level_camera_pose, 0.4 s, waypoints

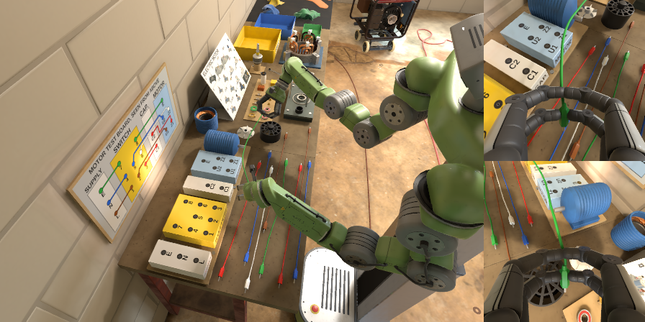R 89 911 1052, -51 72 -46, -78 -16 61, 0, tips 17 -6 130, 18 4 130, -18 12 129, -18 -12 129. L 22 920 641, -17 78 60, 96 1 27, 0, tips 18 4 129, 18 -6 130, -18 -12 129, -18 12 129. Base. Camera 1042, -1 76 65, 100 1 0
R522728513449572454422484561000t500500500i500500500m500500500r500500500 L505730410483578560596501527000t500500500i500500500m500500500r500500500 B500500500

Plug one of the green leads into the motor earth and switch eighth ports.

R500725506426554461445485582000t501524478i500467466m500467471r500533471 L488725408461558571587499549000t500478481i500534465m500533472r500467472
